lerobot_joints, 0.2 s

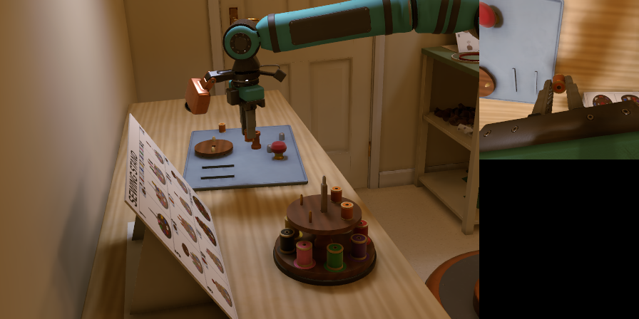R joints 37 11 87 0 82 -30, 629 -426 159, 0 0 -100, 13 99 0, 22. Camera 1229 633 601, -44 -81 -39, -87 50 -6
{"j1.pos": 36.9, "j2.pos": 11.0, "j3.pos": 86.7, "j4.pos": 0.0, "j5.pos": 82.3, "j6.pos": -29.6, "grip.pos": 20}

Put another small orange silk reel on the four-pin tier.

{"j1.pos": 32.0, "j2.pos": 8.5, "j3.pos": 89.4, "j4.pos": 0.3, "j5.pos": 82.2, "j6.pos": -24.7, "grip.pos": 14}
